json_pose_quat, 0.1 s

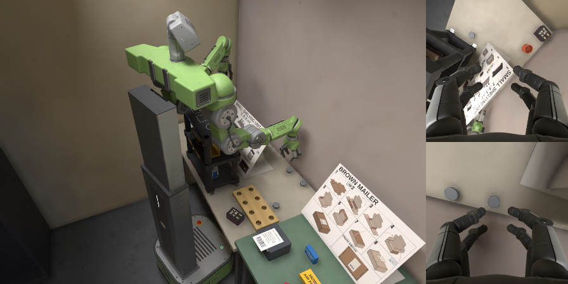R 611 -214 851, 11 2 -99, -4 100 2, 38, tips 19 -27 147, 18 27 146, -18 27 146, -18 -27 147. L 557 325 1150, 1 0 -100, 95 31 0, 55, tips 18 36 147, 18 -35 147, -18 -35 146, -18 36 147. Base. Camera -553 -980 2022, 48 62 -62, 78 -63 -3
{"right": {"position": [0.611, -0.214, 0.851], "rotation": [0.055, -0.021, 0.998, 0.009], "gripper": 0.038, "thumb": [0.019, -0.027, 0.147], "index": [0.018, 0.027, 0.146], "middle": [-0.018, 0.027, 0.146], "ring": [-0.018, -0.027, 0.147]}, "left": {"position": [0.557, 0.325, 1.150], "rotation": [0.003, 0.588, 0.809, 0.000], "gripper": 0.055, "thumb": [0.018, 0.036, 0.147], "index": [0.018, -0.035, 0.147], "middle": [-0.018, -0.035, 0.146], "ring": [-0.018, 0.036, 0.147]}, "base": [0.000, 0.000, 0.000]}

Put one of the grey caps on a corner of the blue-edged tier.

{"right": {"position": [0.619, -0.220, 0.810], "rotation": [0.059, 0.105, 0.993, 0.007], "index": [0.018, 0.028, 0.146], "middle": [-0.018, 0.027, 0.147]}, "left": {"position": [0.558, 0.325, 1.150], "gripper": 0.056, "index": [0.018, -0.036, 0.147], "middle": [-0.018, -0.036, 0.146]}}
